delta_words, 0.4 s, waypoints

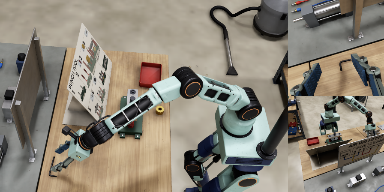R -229 1358 763, -61 79 4, 6 0 100, 70. Base. Camera 2410, 6 77 63, 100 -8 0

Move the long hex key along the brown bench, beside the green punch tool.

R left 16 down 81 away 2 cw 2 close 36
